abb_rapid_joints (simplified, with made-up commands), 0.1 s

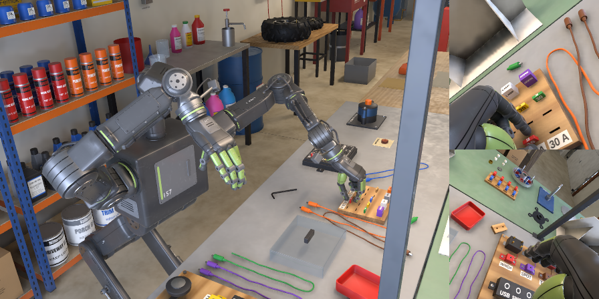R joints 136 38 -84 96 -81 101 -120, 421 -142 1184, 0 0 -100, 100 0 0, 96, tips 15 -12 123, 21 106 124, 4 106 125, -13 107 122, -28 104 102. L joints -38 118 32 111 71 -51 64, 508 364 893, 4 1 -100, -98 -22 -4, 4, tips 15 -33 124, 16 -61 126, 6 -43 74, -10 -40 66, -21 -39 60. Torso joints 289. Base. Camera 1031 -797 1676, -61 67 -44, 76 65 -5
T_ROB_R: MoveAbsJ [136.1,37.6,-84.1,96.4,-81.4,100.6,-120.0], v10, fine, tool0;
T_ROB_R: g_MoveTo 96.0;
T_ROB_R: Set_thumb [15.0,-12.0,123.1];
T_ROB_R: Set_index [21.1,105.6,124.2];
T_ROB_R: Set_middle [4.0,106.3,125.3];
T_ROB_R: Set_ring [-12.5,106.7,121.6];
T_ROB_R: Set_little [-28.1,104.4,102.2];
T_ROB_L: MoveAbsJ [-37.9,117.5,31.5,110.6,70.8,-50.9,64.2], v10, fine, tool0;
T_ROB_L: g_MoveTo 4.3;
T_ROB_L: Set_thumb [15.0,-32.7,124.1];
T_ROB_L: Set_index [15.8,-60.6,125.9];
T_ROB_L: Set_middle [6.4,-43.4,74.4];
T_ROB_L: Set_ring [-9.5,-40.0,66.3];
T_ROB_L: Set_little [-20.8,-39.1,59.6];
Set_torso [288.6];
Set_base [0.0,0.0,0.0];

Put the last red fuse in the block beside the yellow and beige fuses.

T_ROB_R: Set_thumb [14.9,-12.0,123.1];
T_ROB_L: MoveAbsJ [-37.9,117.5,31.5,110.6,70.7,-50.9,64.3], v10, fine, tool0;
T_ROB_L: g_MoveTo 2.9;
T_ROB_L: Set_thumb [15.1,-35.2,124.1];
T_ROB_L: Set_index [15.8,-57.7,125.4];
T_ROB_L: Set_middle [6.0,-43.4,74.2];
T_ROB_L: Set_ring [-10.0,-40.0,66.2];
T_ROB_L: Set_little [-21.0,-39.3,59.0];
Set_base [0.0,-0.1,0.0];
